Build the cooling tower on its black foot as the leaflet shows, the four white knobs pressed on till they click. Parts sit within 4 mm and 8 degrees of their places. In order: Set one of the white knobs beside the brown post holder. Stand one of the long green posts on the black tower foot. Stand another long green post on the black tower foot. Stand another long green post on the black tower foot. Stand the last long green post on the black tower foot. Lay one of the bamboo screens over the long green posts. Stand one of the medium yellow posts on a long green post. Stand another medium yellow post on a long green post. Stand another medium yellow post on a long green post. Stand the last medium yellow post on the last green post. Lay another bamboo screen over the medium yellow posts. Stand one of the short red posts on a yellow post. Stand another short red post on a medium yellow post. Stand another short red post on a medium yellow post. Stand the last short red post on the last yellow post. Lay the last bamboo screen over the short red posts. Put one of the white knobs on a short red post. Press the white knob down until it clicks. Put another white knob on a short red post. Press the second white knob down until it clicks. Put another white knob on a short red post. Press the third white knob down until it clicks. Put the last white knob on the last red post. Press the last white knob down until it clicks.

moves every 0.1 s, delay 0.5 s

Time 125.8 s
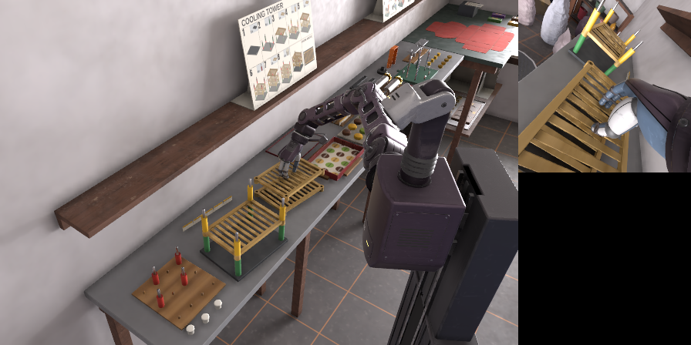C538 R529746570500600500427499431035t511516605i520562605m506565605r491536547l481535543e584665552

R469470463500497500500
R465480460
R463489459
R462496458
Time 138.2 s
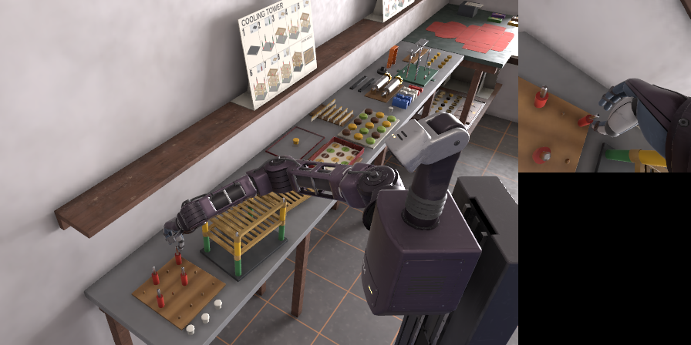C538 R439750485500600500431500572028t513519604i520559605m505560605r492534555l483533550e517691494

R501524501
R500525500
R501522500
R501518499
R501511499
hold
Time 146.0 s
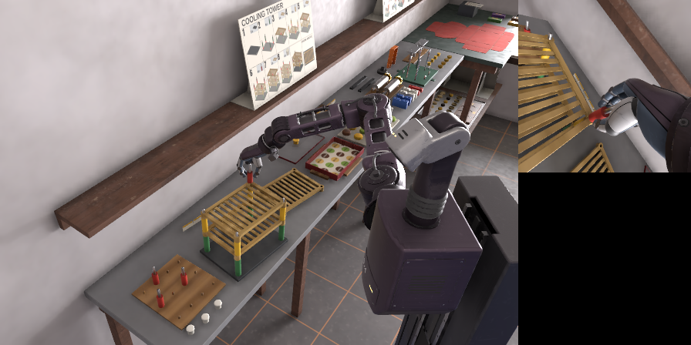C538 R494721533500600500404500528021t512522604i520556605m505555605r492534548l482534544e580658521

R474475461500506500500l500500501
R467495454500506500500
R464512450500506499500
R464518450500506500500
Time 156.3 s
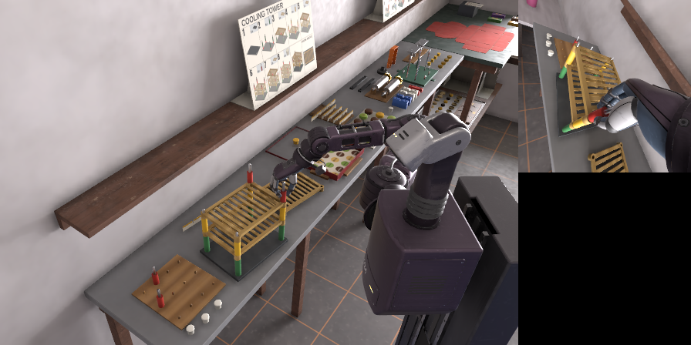C538 R519720509500600500400500493012t513527605i520552605m505551605r492536547l482535543e608668512

Rt500497500i500503500m500503500
Rt500497500i500504500m500504500
hold
Rt500498500i500501500m500503500r500499502l500499502
R499500498r500498503l500499503
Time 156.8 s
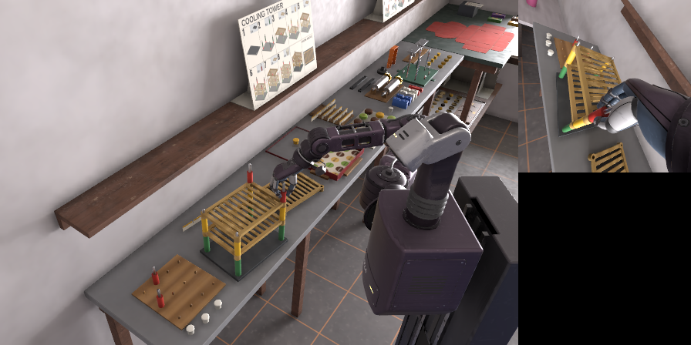C538 R519721510500600500400500493012t513527604i520552605m505551605r492536547l482535543e608668512

R499498498t500496500i500504500m500504500r500498506l501498503
R499487499500501500500l501499504
R498473498l500500503e502500499
R492460495500502500500r500500502
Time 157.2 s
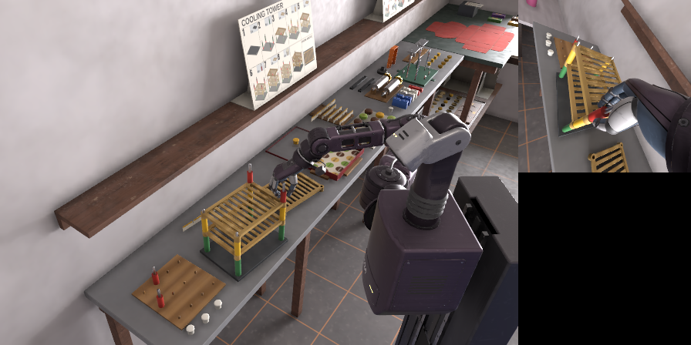C538 R519721510500600500400500493018t513524605i520555605m505554605r492536547l482535543e608668512

R482456491500503500500r500500502l500500501
R467471484500504500500l500500501
R454491478500504500500l501499502
R446508475500504500500l500500501e441499520
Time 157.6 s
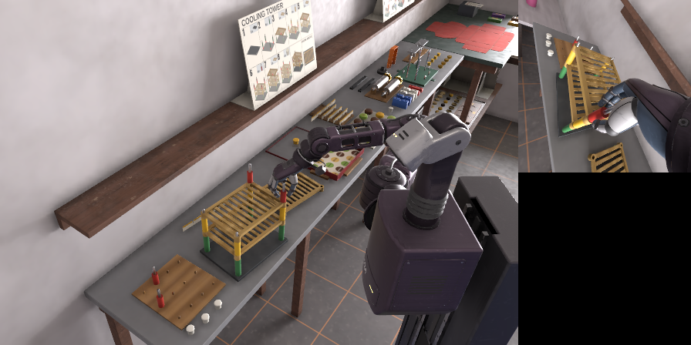C538 R519720509500600500400500493025t513520605i520558605m505558605r492534552l482533546e608668512

R446516474500504500500
R447518474500504500500
R448518474
R447519474500502501500
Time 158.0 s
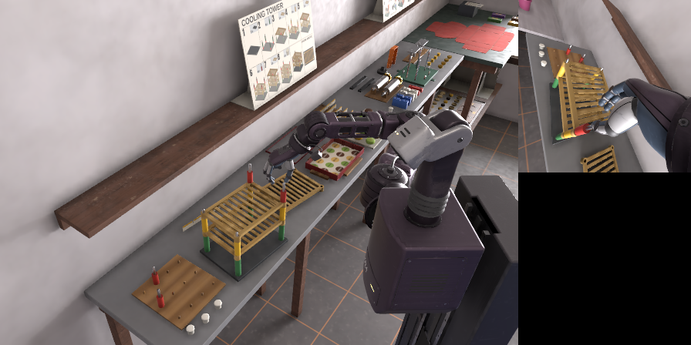C538 R516706508500600500400500496027t513519605i520559605m505559605r492534555l482533549e603666515

R447520474
R447521474500501501500
R448521475500501500500
R449522476500502500500
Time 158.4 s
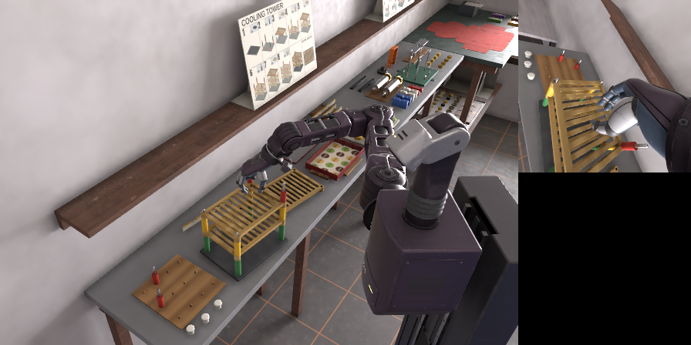C538 R494710498500600500400500502028t513519605i520559605m505559605r492534555l482533550e580665521

R450522476501504500500e445506479
R450523476501505501500e446508474
R450524476501507501500e448508470
R451526476500508501500
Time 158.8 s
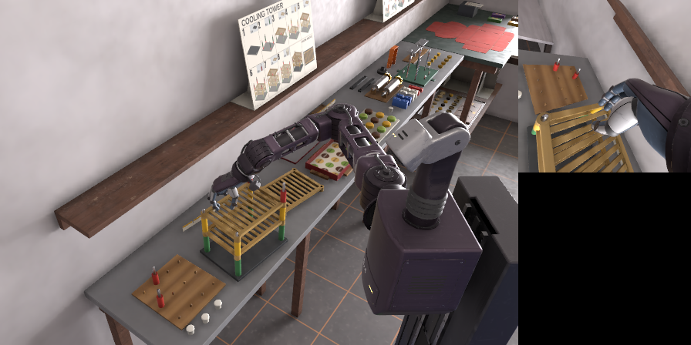C538 R474717488500600500400500504028t513519605i520559605m505559605r492534555l482533550e556666521

R452526477500509501500
R452527477500510501500
R455528479501510501500
R464529483501508501500
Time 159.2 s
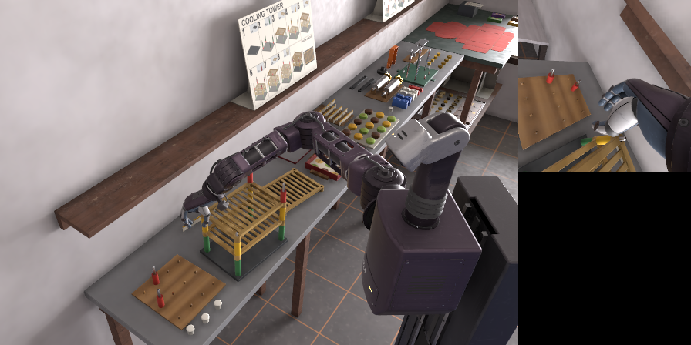C538 R454726479501600500400501509028t513519605i520560605m505559605r492534555l482533550e534668513

R476529489501506501500
R488524496
R496518499
R500511500
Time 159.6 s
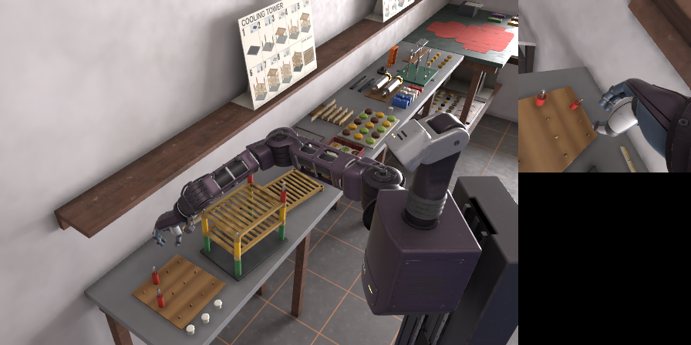C538 R438735471500600499402501518028t513519605i520560605m505559605r492534555l482533550e515674498

R501507500500500500500
hold
hold
R501499499
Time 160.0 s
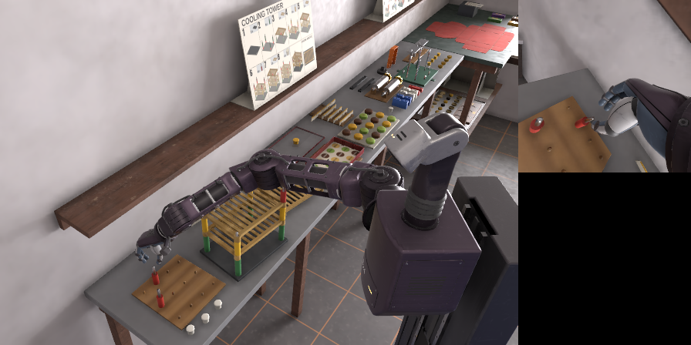C538 R424747465500600500404500528028t513519605i520560605m505559605r492534555l482533550e506681485

hold
hold
hold
hold
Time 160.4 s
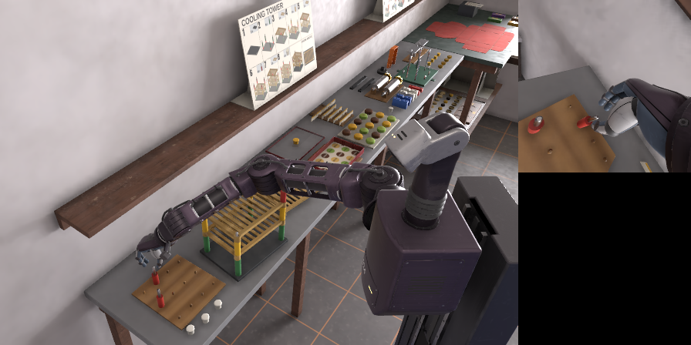C538 R424750465500600500404500528028t513519605i520560605m505559605r492534555l482533550e506683483

R502498499
R503498500
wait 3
R501510499
R501520499
R502527499e498513490
R501525499e498512489
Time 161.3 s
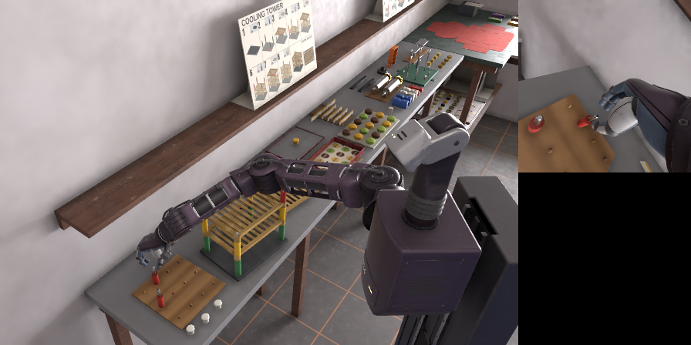C538 R424750466500600500404500528028t513519605i520560605m505559605r492534555l482533550e506683484

R501523499e498512489
R501519499e499511490
R501511499
hold
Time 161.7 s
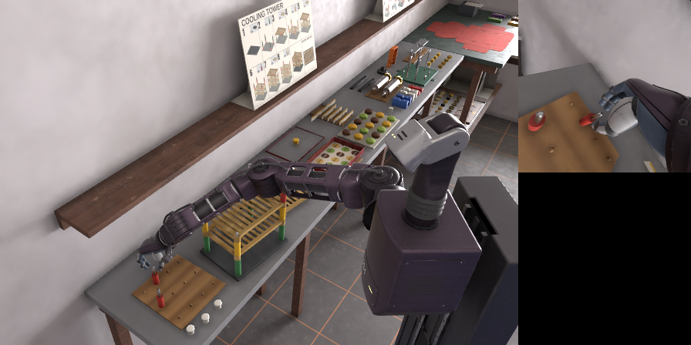C538 R425753466500600500404500528028t513519605i520560605m505559605r492534555l482533550e506685483

R501500499
Rt500506500i500496501m500495500
hold
Rt500506500i500495500m500495500
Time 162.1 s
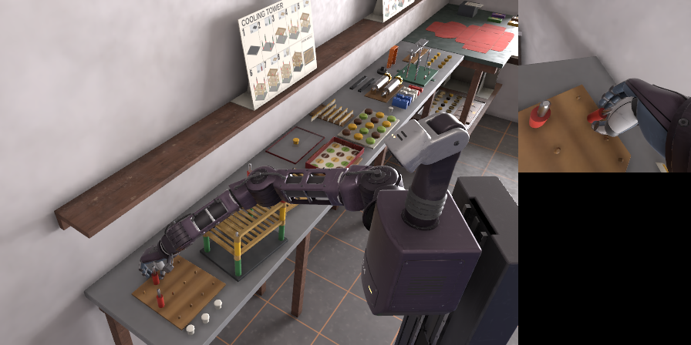C538 R425763466500600500404500528028t513519605i520560605m505559605r492534555l482533550e505689479

Rt500505500i500493500m500495500
Rt500505500i500493500m500495500
Rt500505500i500494500m500495500
Rt500502499i499497499m500499499
Rt501507498i499496499m500498499
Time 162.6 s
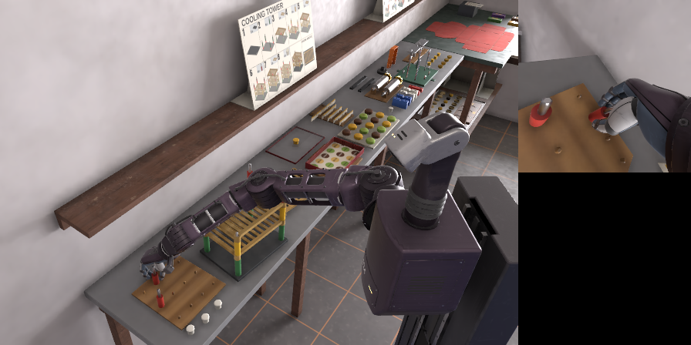C538 R425764466500600500404500528021t513523605i520557606m505556605r492534555l482533550e505690478

Rt501512496i499495498m500496498r500500498l501500498
Rt502515495i499493497m500494497
R501498499r500500497
R501492499i498492498l500500498
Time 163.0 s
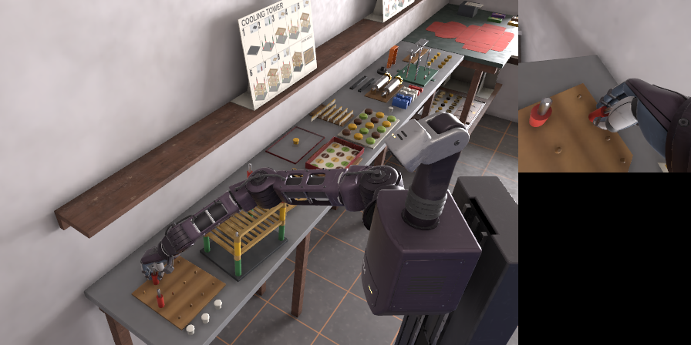C538 R425764466500600500404500528013t512526605i521551606m505551606r492534555l482533550e505690478

R501485499i498492498r500500498
R502475500m500494498r500500498l500500498
R504467502
R511457507i498491497r500500498l501501498
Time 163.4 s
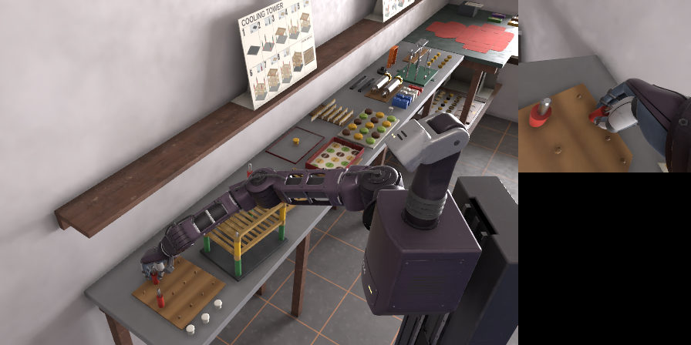C538 R425764466500600500404500528011t512527605i521551606m505551605r492534554l482533548e505690478

R520451512
R530449518r500500498l500501498e525469543
R535452521500501500500e530470542
R538455520
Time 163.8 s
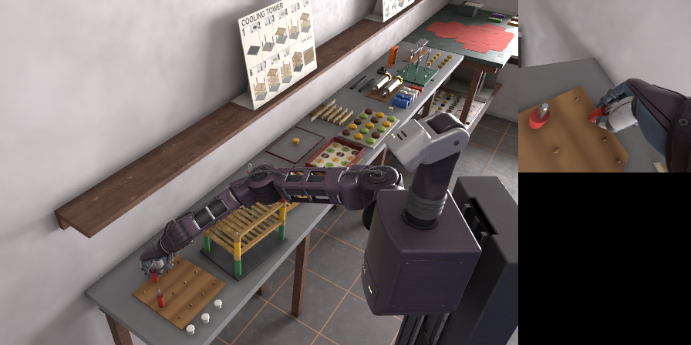C538 R425761466500600500404500528011t513528604i520551606m505551605r492534552l482533547e506688480

R540456519500502499500t502513496r499501499l500501499
R540455519500502499500
R539457522500503499500
R536460529500506499500
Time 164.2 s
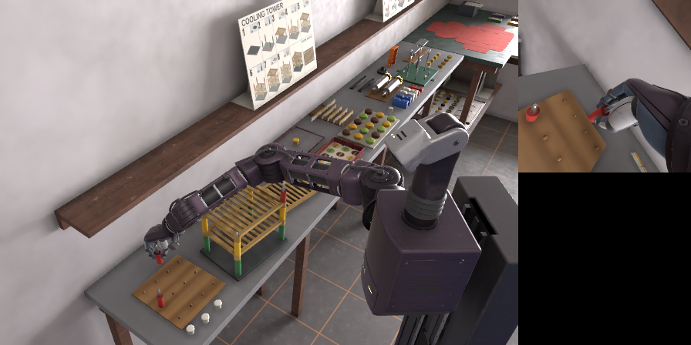C538 R429745469500600500404500528011t512528604i520551606m505551605r492534550l483534545e512678493

R532466535500508499500r500501499
R525478537500509499500
R518490533500509500500
R511502521500507500500
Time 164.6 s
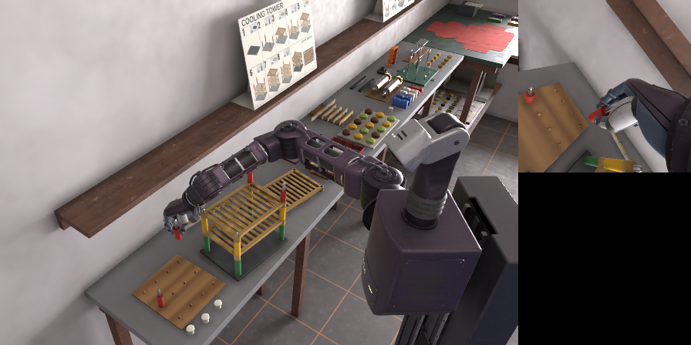C538 R445726478499600500405499530011t513528604i520551606m505551605r491534548l482535543e524669507

R505509510
R502510502
R500507500
hold
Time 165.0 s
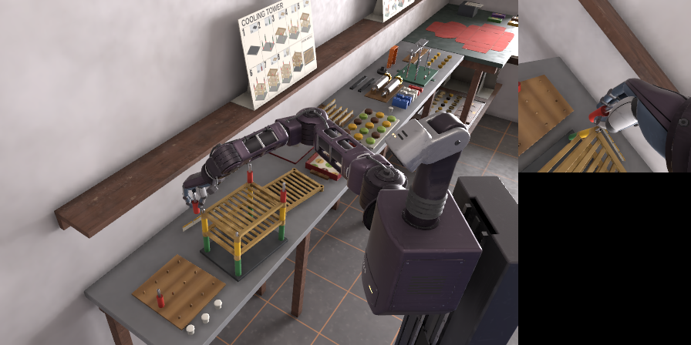C538 R457713490500600500408500539011t513528604i520551606m505551605r491535547l482535543e538665515

hold
hold
R501502499
R501504499
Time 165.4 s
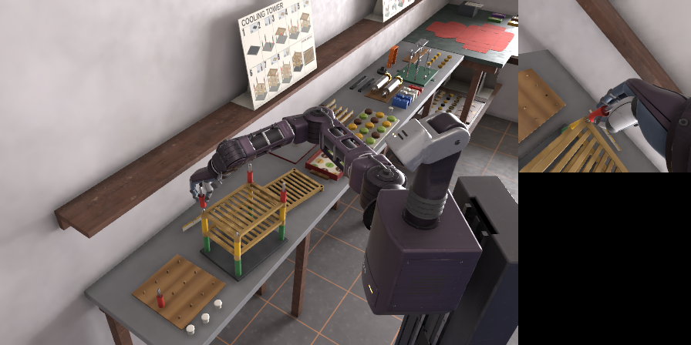C538 R460714496500600500410500544011t513528604i520551606m505551605r491535547l482535543e542666517

R501506499
R501506499
R501506499
R501506499
R501508499
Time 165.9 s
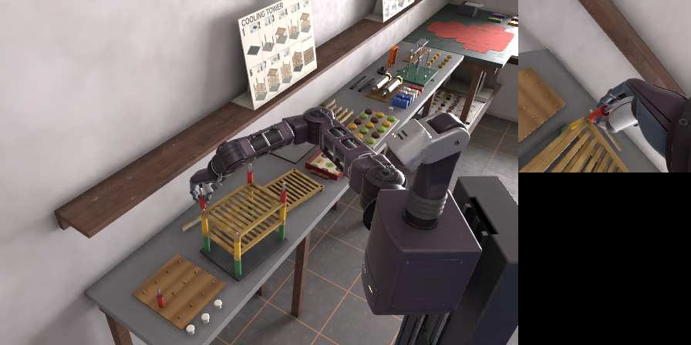C538 R460716496500600500410500544011t513528604i520551606m505551605r491535547l482535543e542666517

R501509499
R501506499
R500502499
hold
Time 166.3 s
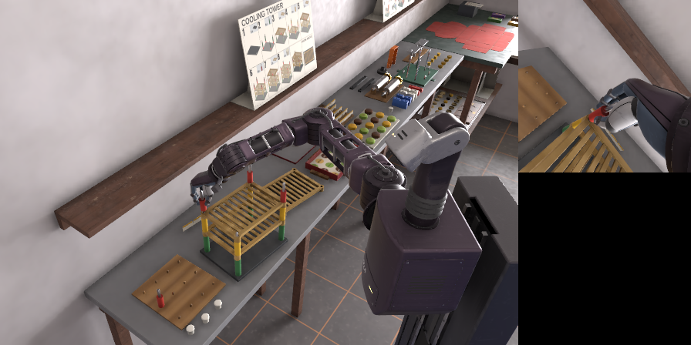C538 R460718496500600500410500544011t513528604i520551606m505551605r491535547l482535543e542666517

hold
Rt501506499i499496499m500497499
Rt501500500i500500501m500499500
Rt500498500i500502500m500502500
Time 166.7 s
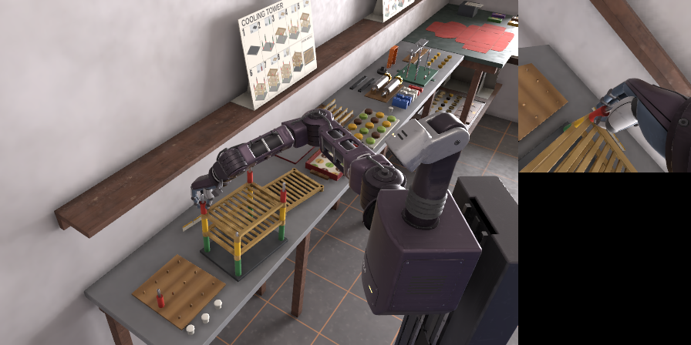C538 R460721496500600500410500544011t513528604i520551606m505551605r491535547l482535543e542667517

Rt500496500i500504500m500505500
Rt500496500i500505499m500505500
hold
Rt500499500r500500503l500498502
Rr500499503l500499502
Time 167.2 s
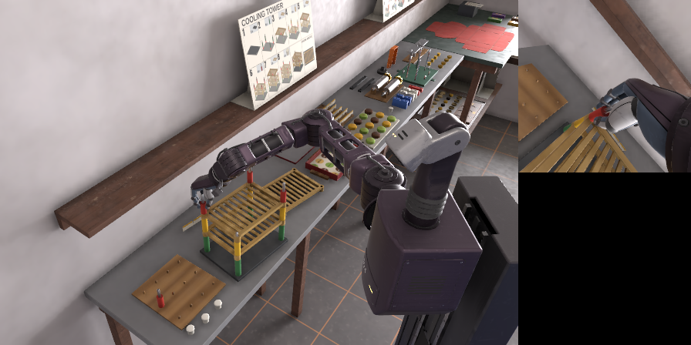C538 R460721496500600500410500544012t513526605i520551606m506551605r491535547l482535543e542667517

R500492497t500497500i500503500m500504500r500499506l500498505
R499479495l500499503
R494474482r500499504e490491497
R487482463l500500501e475493489
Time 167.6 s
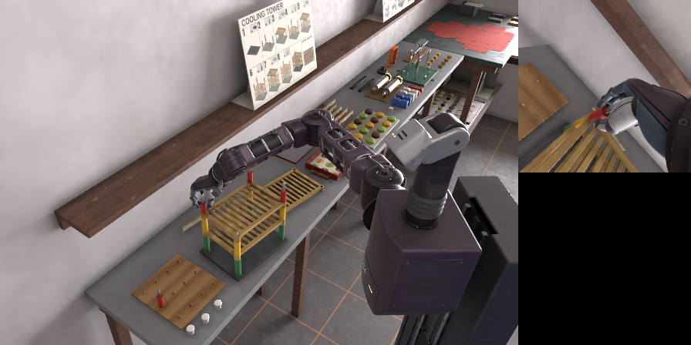C538 R460722496500600500410500544021t513522605i520556606m506556605r491535547l482535543e542667516

R480496448500498500500r500500502l501500501e461496481
R475510443500497500500
R472520445500495500500r500500501l501500501
R472527449500493500500l500500501
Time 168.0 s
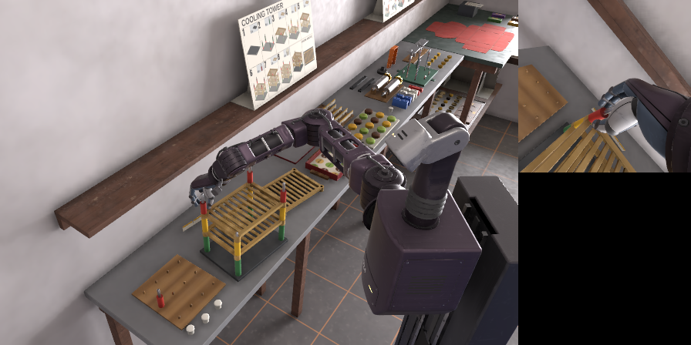C538 R460719496500600500410500544026t512520605i520559606m506559605r492534553l482533547e542667516

R471530451500492500500l500500502
R471531453500493500500
R470533453500494500500e466515461
R472536456500495500500
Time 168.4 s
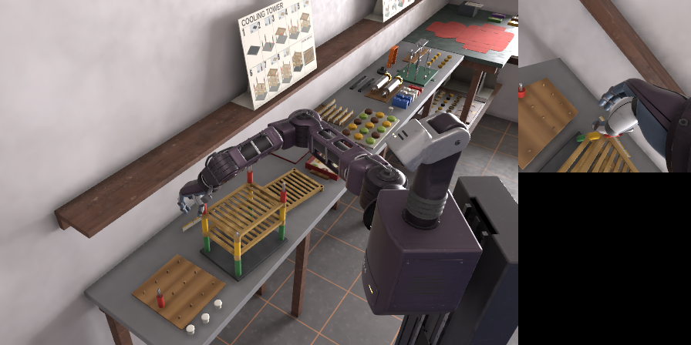C538 R453716480500600500409500542028t512519605i520560606m506560605r492534555l482533548e530665510

R477539463500496501500
R485541474500497501500
R492536486
R497528494
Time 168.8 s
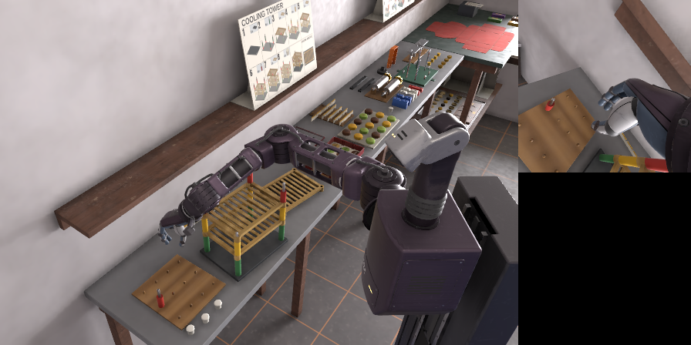C538 R442727461500600500406500534028t512519605i520560606m506560605r492534556l482533550e514671498

R500517498
R500510499
R501505499
hold
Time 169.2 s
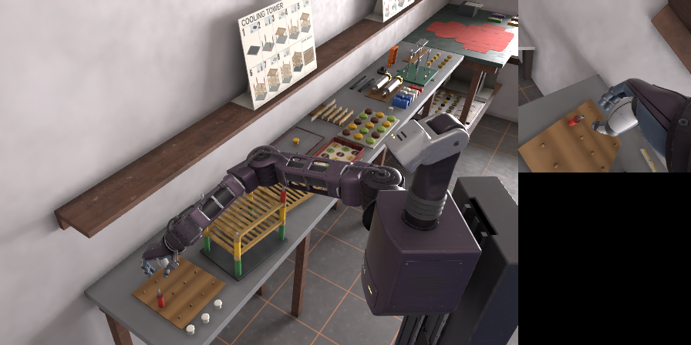C538 R433741447501600500404501529028t512519605i520560606m506560605r492534556l482533550e505678484

hold
hold
R501509499
R501519498
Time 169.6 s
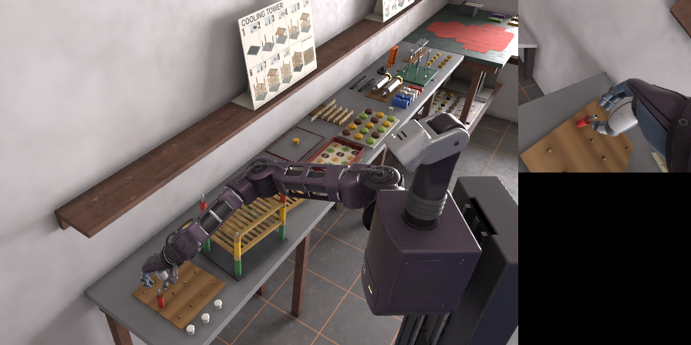C538 R432750446500600500404500528028t512519605i520560606m506560605r492534556l482533550e504683480

R501526498e498511490
R500525498e499511490
R501522498
R501519499
R501511499
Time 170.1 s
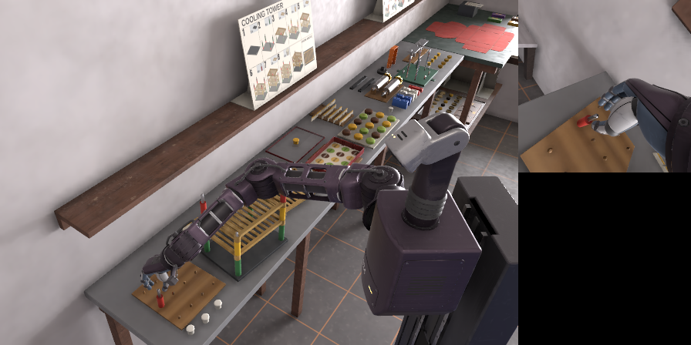C538 R431751446500600500404500528028t512519605i520560606m506560605r492534556l482533550e504684480

hold
hold
R501499499t500506500i500493500m500494500
hold
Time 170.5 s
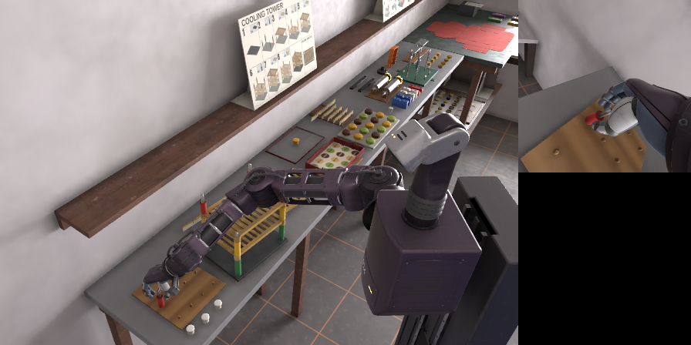C538 R431761445500600500404500528028t512519605i520560606m506560605r492534556l482533550e504689476

Rt500506500i500493500m500494500
Rt500506500i499493500m500494500
Rt500505500i500493500m500494500
Rt500501499i500493499m500499499
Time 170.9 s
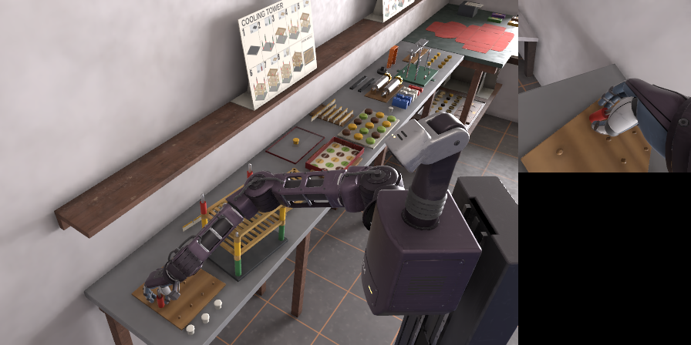C538 R431764445500600500404500528028t512519605i520560606m506560605r492534556l482533550e504691475

Rt500505499i500497499m500498499
Rt501511497i499497498m499496498r500500499l500500499
R501498499t502513496r500500497l500500498
R501493499t502511497i499496498m500495498l501500498
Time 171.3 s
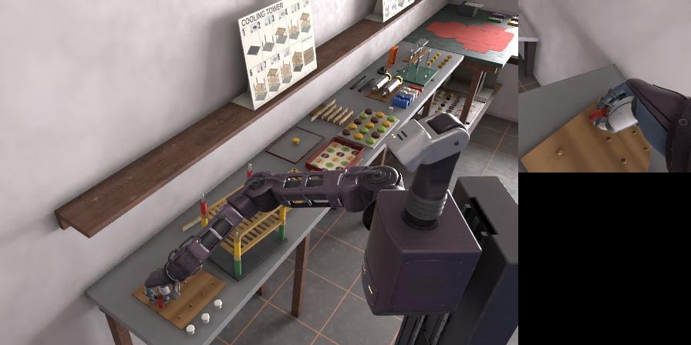C538 R431764445500600500404500528014t513525605i520552606m506553606r492534556l482533550e504691475

R501485499500499500500l501500498
R502475500500496500500r500500498l501500498
R505467501500492500500r500500498
R513458506500488500500
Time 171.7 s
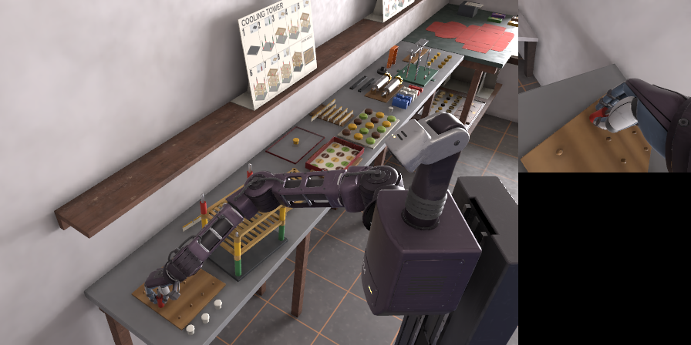C538 R431764445500600500404500528011t512527605i521549606m505552606r492534555l482533550e504691475

R523453511500486500500i498495499r500500498l500500498e516468540
R534453517500485500500
R542459520500485500500t501511496i498494498m499494497r500500498l500500498
R546462522500486499500t501512496i499493497m499493497r500501498
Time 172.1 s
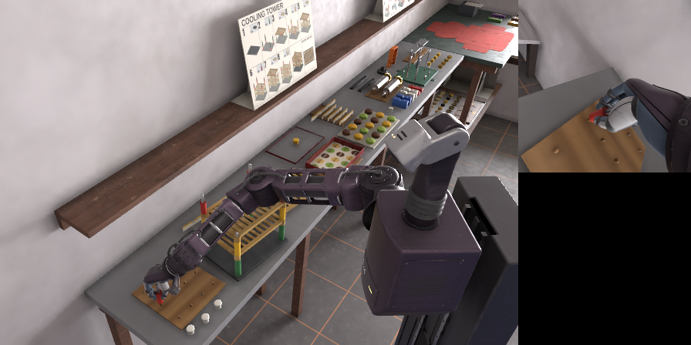C538 R432758445500600500403500525011t513527605i521549605m506552606r492534552l483533547e504688477

R547463522500487499500t501513496l500501499
R547464522500487499500l500501499
R547464522500487500500r500501499
R546464522500487500500i498494498l500501499
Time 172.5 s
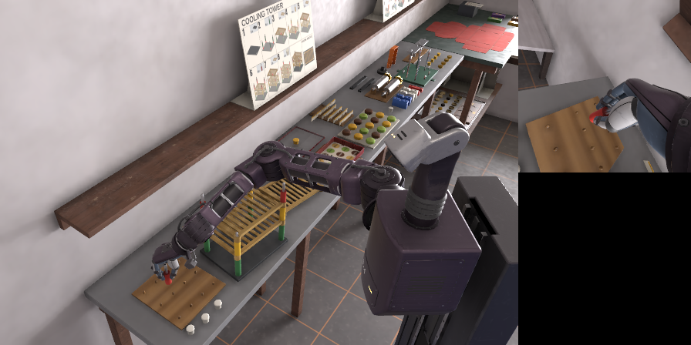C538 R441741450499600500400499508011t513527605i520550606m506552606r492533550l482533545e510677491

R546464522500486499500
R546465522500485499500
R544467521500484499500r499501499
R539480519500486500500
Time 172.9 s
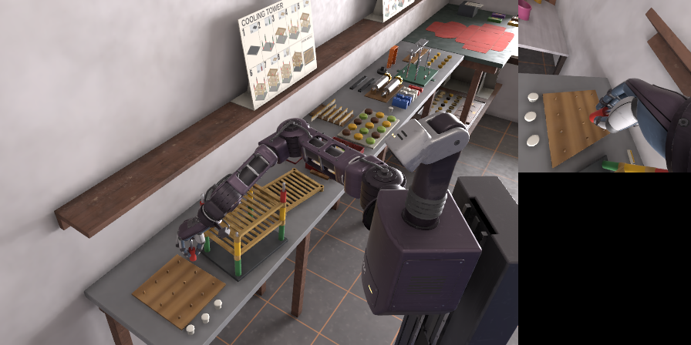C538 R456729458500600500400500493010t513527604i521549605m505552605r492534548l482534544e525670507

R532496515500488500500
R519510509500493499500
R509514503t500509497i499495498m500495498
R501511500500499499500i499495499
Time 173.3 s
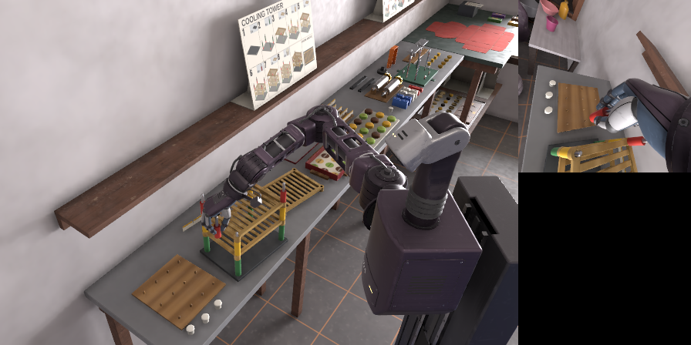C538 R473716466500600500403500475010t513527605i520549605m505552605r492535548l482535543e545665518

R500507499
R500503499
hold
R500500499
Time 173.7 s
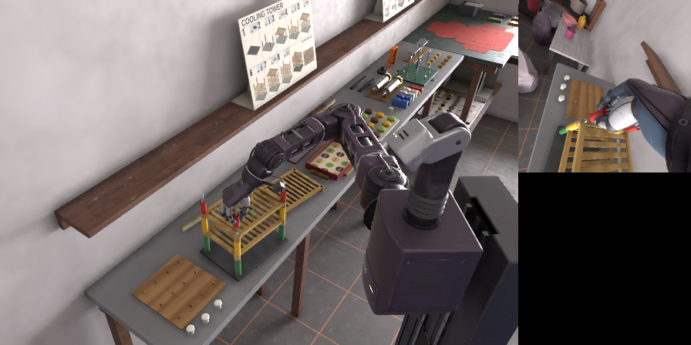C538 R486713473499600500408499460010t513527605i520549605m505552605r491536547l482535543e561665521

hold
hold
hold
hold
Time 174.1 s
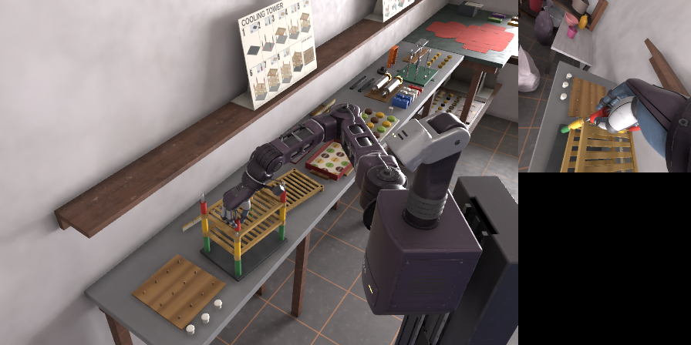C538 R486715473500600500409500459011t512527604i520549606m505552605r491536547l482535543e561665521

R500500499
R499500498
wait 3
R501502498
R501503497
R501505497499500500500
R500506497
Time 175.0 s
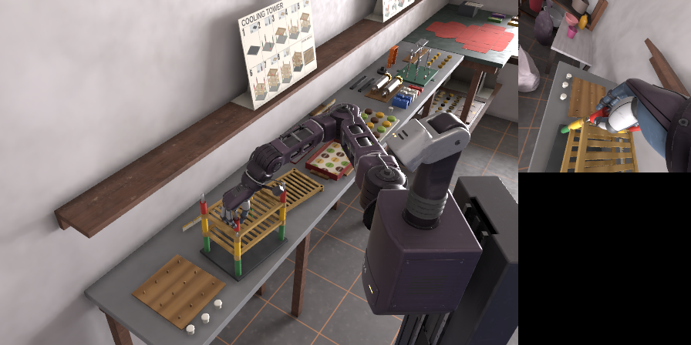C538 R485716473500600500409500459011t512527604i520549606m505552605r491536547l482535543e560665521

R500507498
R500507498
R500508499
R500509499
hold
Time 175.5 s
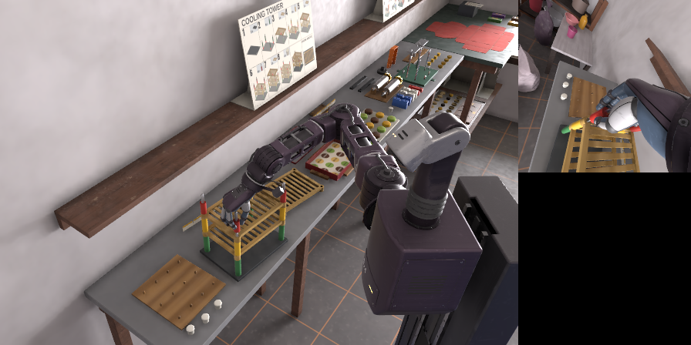C538 R486717472500600500409500459011t512527604i520549606m505552605r491536547l482535543e560665521

hold
R500500499
hold
hold
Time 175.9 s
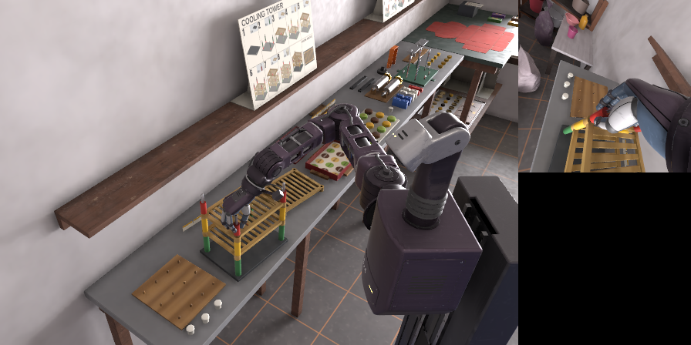C538 R486720472500600499409500459011t512527604i520549606m505552605r491536547l482535543e560666521

Rt501505499i500498499m500498499
Rt500501500i500500501m500499500
Rt500498500i500502500m500502500
Rt500496500i500504500m500504500
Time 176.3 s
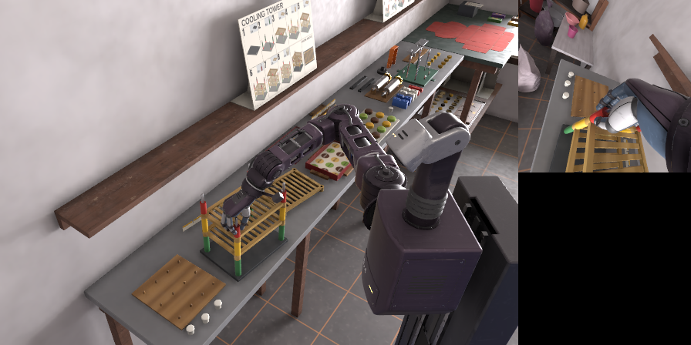C538 R486721472500600499409500459011t512527604i520549606m505552605r491536547l482535543e560666521

Rt500496500i500505499m500505500
Rm500503500
Rt500499500i500504500m500501500r500500503l500500501
Rr500499503l500498505
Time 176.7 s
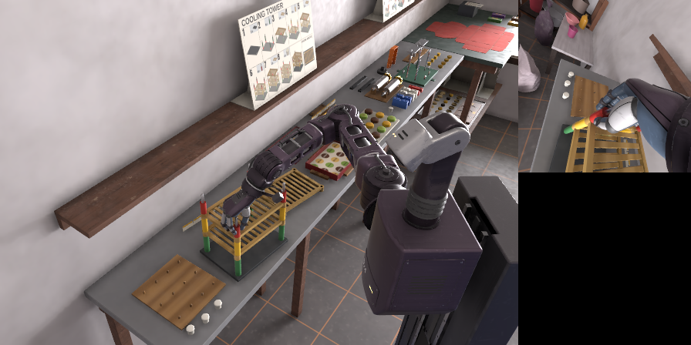C538 R486721472500600499409500459013t512526605i520550606m505552605r491536547l482535543e560666521

R500493498t501501500r500498506l500499503
R500482498
R497468501r500500503l501499502
R491459506r500500502l501499503
